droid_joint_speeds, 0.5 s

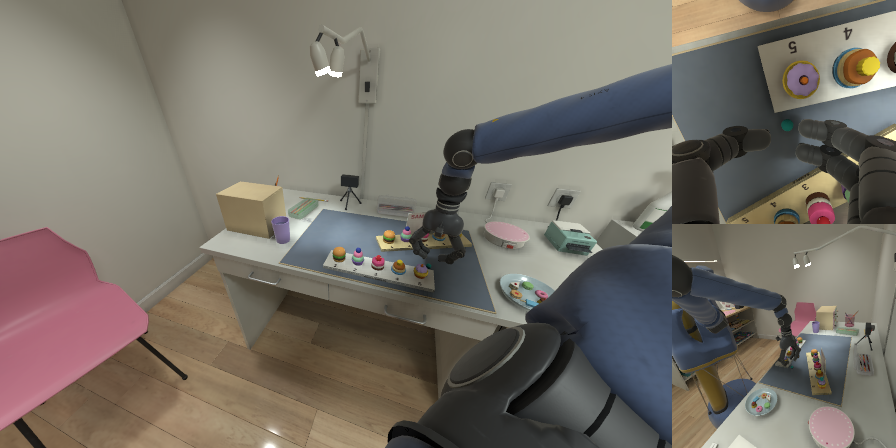R joints 21 124 -35 128 -63 18 98, 390 -663 56, 0 0 -100, 95 32 0, 28, tips 0 -26 158, 15 25 160, -15 25 160. Torso joints 446. Base. Head -37 31. Camera 124 -62 535, 68 -52 -52, -60 -80 0

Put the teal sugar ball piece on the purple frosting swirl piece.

[0.00, -0.03, -0.03, -0.01, 0.00, -0.04, 0.16, 0.82, 0.000, 0.000, 0.000, 0.000, 0.000, 0.000, 0.000, 0.000, 0.000, 0.000, 0.000, 0.000, 0.000, 0.00, 0.00]
